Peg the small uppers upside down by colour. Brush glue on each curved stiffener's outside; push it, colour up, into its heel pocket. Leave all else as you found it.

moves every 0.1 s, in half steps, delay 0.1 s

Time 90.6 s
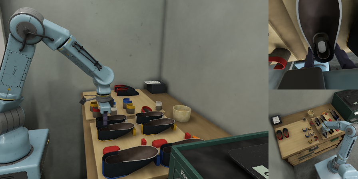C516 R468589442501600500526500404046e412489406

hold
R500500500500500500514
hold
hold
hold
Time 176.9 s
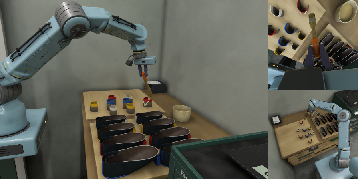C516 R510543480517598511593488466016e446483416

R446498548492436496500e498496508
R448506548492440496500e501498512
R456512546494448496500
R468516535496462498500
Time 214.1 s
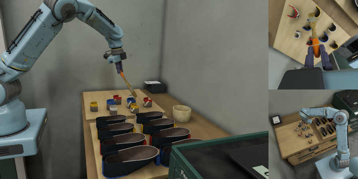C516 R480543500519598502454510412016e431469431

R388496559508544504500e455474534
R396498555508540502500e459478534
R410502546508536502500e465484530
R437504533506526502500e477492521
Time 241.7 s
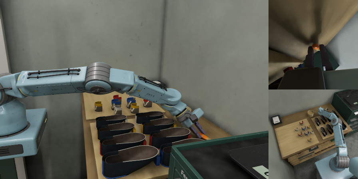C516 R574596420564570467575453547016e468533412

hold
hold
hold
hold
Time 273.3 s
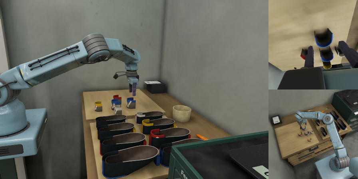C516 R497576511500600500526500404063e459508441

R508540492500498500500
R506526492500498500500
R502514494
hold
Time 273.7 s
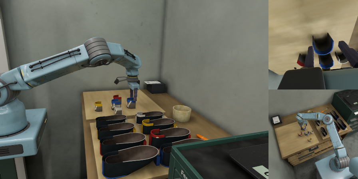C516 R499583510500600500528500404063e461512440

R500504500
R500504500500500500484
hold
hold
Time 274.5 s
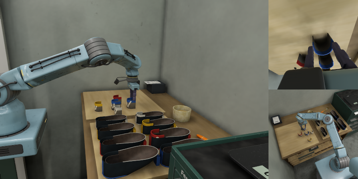C516 R499583510500600500528500404047e461512440

R498490502
R498490504
R498498508
R498508506
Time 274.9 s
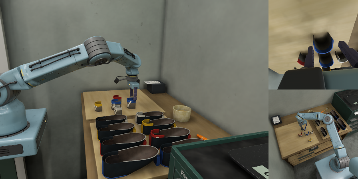C516 R499582510500600500528500404063e461511440

R498512502
R500508498
R502504496
R502502494
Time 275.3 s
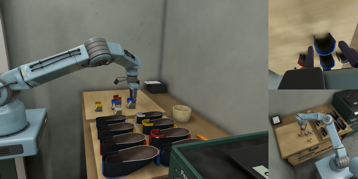C516 R498584510500600500528500404063e461512441

R502500494
hold
hold
R500500500500500500484
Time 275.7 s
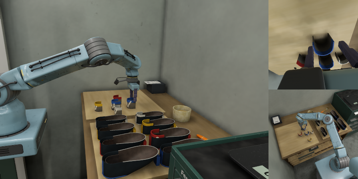C516 R499584510500600500528500404063e461511440

hold
hold
hold
hold
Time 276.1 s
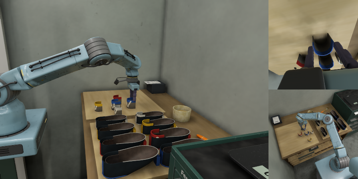C516 R499584509500600500528500404051e461511440

R500500500500500500495
hold
hold
R500486500
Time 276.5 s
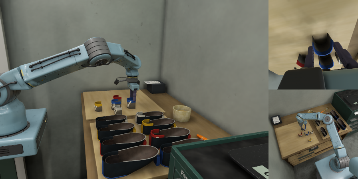C516 R499584509500600500528500404051e461511440

R500470500e496488498
R500446500e492478498
R502430496e486466497
R505428480e483460487
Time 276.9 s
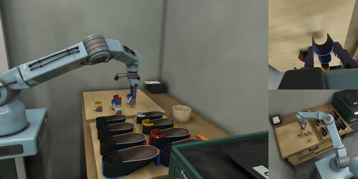C516 R499573509500600500528500404051e459506440

R512440457e487464469
R521464425500500502500e494472442
R528484401e497480422
R533496384e496486412
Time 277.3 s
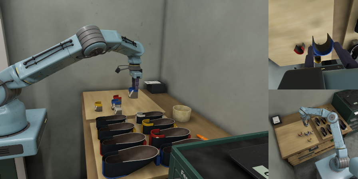C516 R502564497500600500528500404051e457501433

R533498378e494488412
R533500376e490490414
R535502378e489494420
R535502378e487498425
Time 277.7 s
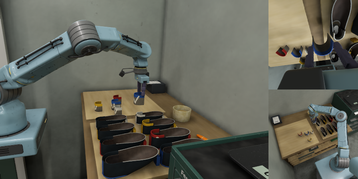C516 R510564467500600501528501404051e455498409

R533500378e485500431
R535500376e485502435
R535500376e485504441
R535500376e488510444
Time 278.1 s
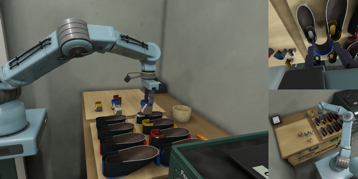C516 R518564440500600501528501404051e452498394

R535500378
R535500378500500502500
R533502378
R535502380e499526466
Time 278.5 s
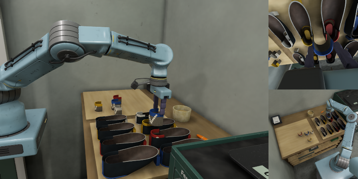C516 R525564413499600501529501404051e450501385

R533502382e503532468
R529506395
R526508413
R519508439
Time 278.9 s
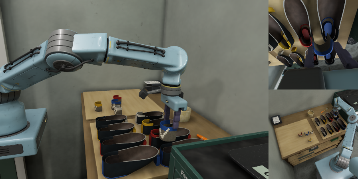C516 R531565392499600501528501404051e451506380

R510508464
R505504484
R502502496
hold
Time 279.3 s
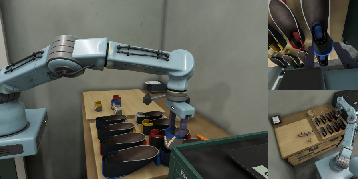C516 R533567384499600500528500404051e452510380

hold
hold
R496502500
R492504498
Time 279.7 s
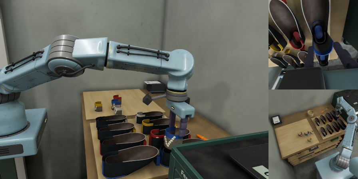C516 R533567385499600500528500404051e452510380

R490508496500502500500
R492512498
R494516498
R496520498
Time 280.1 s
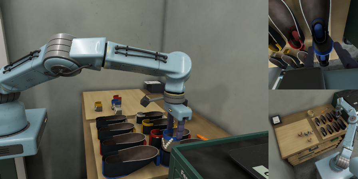C516 R531569384499600500528500404051e451509378

R496522498
R498522500
R498524500e500514490
R500526500e502516492
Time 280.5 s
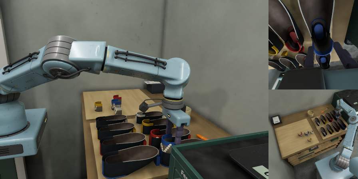C516 R531574384499600500528500404051e451512376

R500524500e502516492
R500522500
R500522500
R500526498
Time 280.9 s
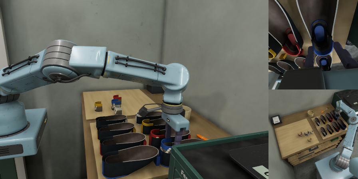C516 R531579384500600500528500404051e451514375

R500512498500500500500
hold
hold
hold
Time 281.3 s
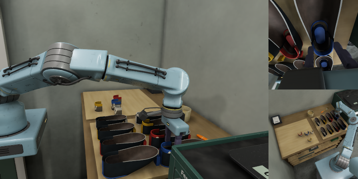C516 R531580384500600500528500404051e451515374

hold
R500500500500500500513
hold
R500498502
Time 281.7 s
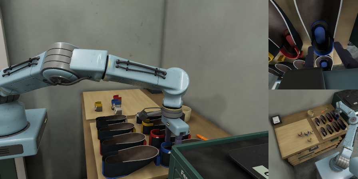C516 R531580384500600500528500404056e451515374

hold
R498498502
hold
hold
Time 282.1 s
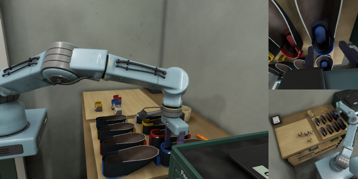C516 R530580384500600500527500404064e451515374

hold
R500490504
R498480508
R498470506
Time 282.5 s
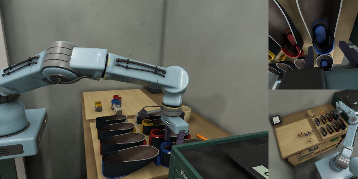C516 R530578385500600500528500404064e451513375

R498470504500500500495
R493482516
R486496537
R475500563500498500500
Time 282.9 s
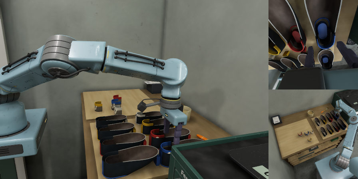C516 R529574388500600500528500404059e450510376

R464502588e490474504
R457502606500496500500e492476510
R455504610500496500500e497476518
R455504612500496500500e501478526
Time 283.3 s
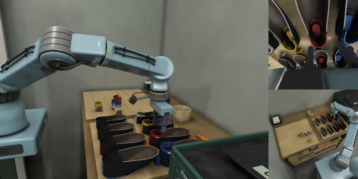C516 R521574408500600500530500405059e448505377

R455502614500496500500e505480532
R453502616500496500500e510484538
R455502612500496500500e512488542
R455502612500496500500e514490547
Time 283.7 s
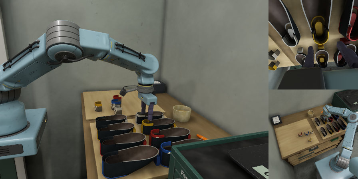C516 R510575436500600499533499405059e450500387

R455502614502496500500e516492553
R453502614502494500500e516494557
R453500612e519498563
R455500612500496500500e519500569
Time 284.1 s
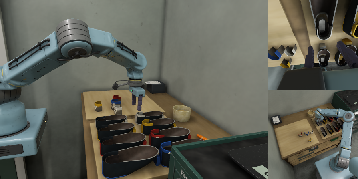C516 R501575458500600500536500407059e452499396

R455500614500496500500e517502573
R455500612500496500500e515504577
R455498614500496500500e512504582
R455500614500496500500e510508586
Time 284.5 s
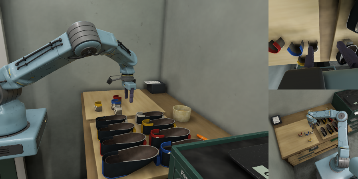C516 R490575486500600500538500408059e457499416

R455500614502496500500e506510588
R455500612502496500500e502512590
R457502608e500516590
R462506596500498500500e498516582
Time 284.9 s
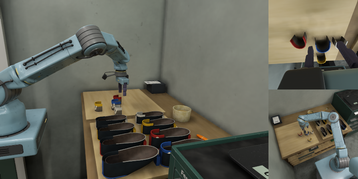C516 R480575511500600500541500409059e457502436

R467508581500498500500e495516570
R478510555
R485508533
R495504514
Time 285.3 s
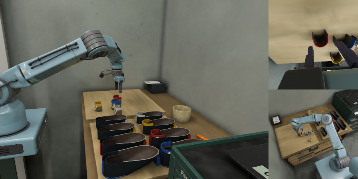C516 R474577524500600500542500409059e456504448

hold
R500500500
hold
hold
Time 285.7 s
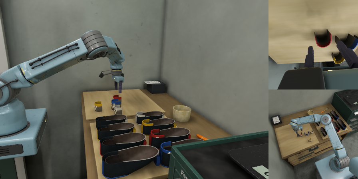C516 R474577525500600500542500409059e456505448

hold
R500516496500496500500
R500532494500492500500
R502538496
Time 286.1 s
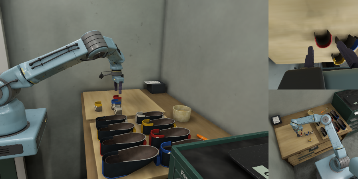C516 R474579524500600500543500410059e457505448

R504532498500498500500
R506520498
R504506496
R502500496
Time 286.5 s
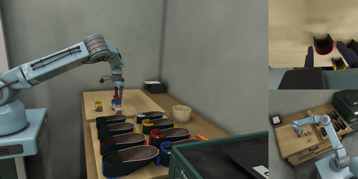C516 R475585524500600500545500411059e458509448

hold
hold
R500500500500500500484
hold
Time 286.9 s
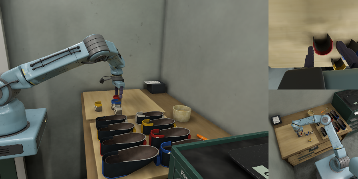C516 R475585523500600500545500411058e458508448

hold
hold
hold
hold
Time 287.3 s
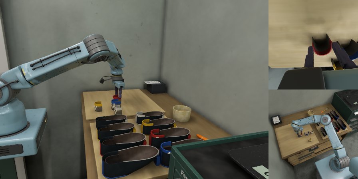C516 R475585523500600500545500411047e458508448

R500500500500500500495
hold
hold
hold
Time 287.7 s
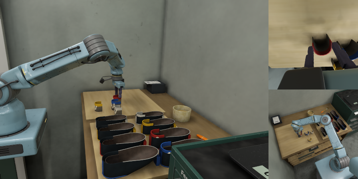C516 R475585523500600500545500411047e458508448

hold
R500484500
R500468500e496488494
R500444500
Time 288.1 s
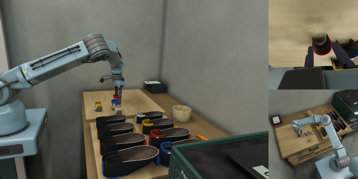C516 R475582523500600500545500411047e458508448

R502430496
R499426482
R502438458
R505462426500502500500e495466428
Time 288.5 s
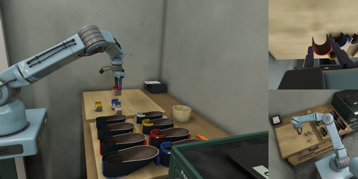C516 R475568520500600500545500411047e455500445

R506482398500504500500e498472402
R507496378500506502500e493472390
R506500372500506502500e485474389
R506500372500506502500e479478391
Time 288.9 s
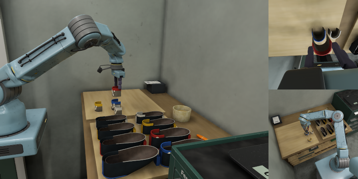C516 R476564497500600501542501409047e453493425

R506500372498506500500e471480393
R506500372498506500500e466482397
R506502372500506500500e460484400
R507500374500506502500e454486404
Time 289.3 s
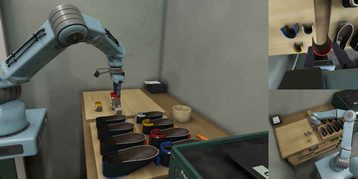C516 R478564469500600500538500407047e447488401

R507500374500506502500e450488410
R506500372500506500500e446490414
R506500372498506500500e444494418
R506502372498506500500e445498424
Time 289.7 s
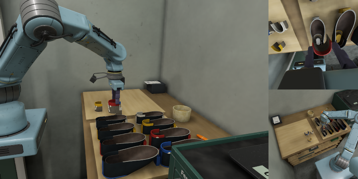C516 R479564441500600501533501406047e436485381

R506502372500506502500e443500430
R507502376500506502500e445502438
R507504380e450506446
R506512396500504500500e460510454
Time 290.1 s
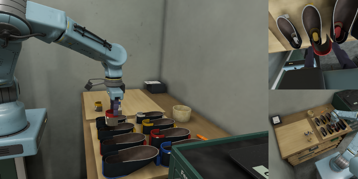C516 R481565409499600501529501404047e421486362

R504520412e472514463
R503522440e485514475
R503518466e493512484
R501510486
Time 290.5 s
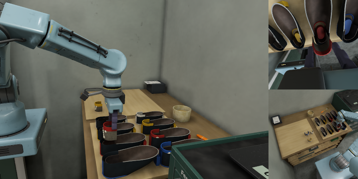C516 R482569395499600501528501404047e417489356

hold
hold
hold
hold
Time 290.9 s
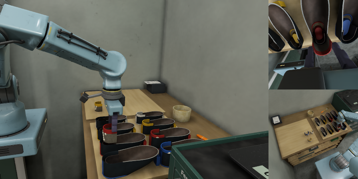C516 R482570395499600501528501404047e417489356

R498500500498502500500
R494502500
R492504500498502500500
R492508498
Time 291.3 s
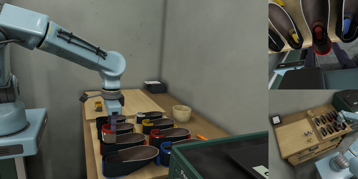C516 R481570395499600499527500404047e416488356

R494514498500502500500
R494518498
R496520500
R498520500
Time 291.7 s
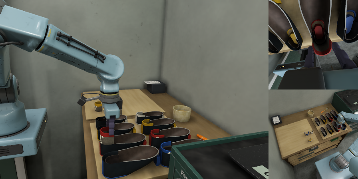C516 R479573394499600499526500403047e416489355

R498526500
R498532500
R496536500
R494540502e511528485
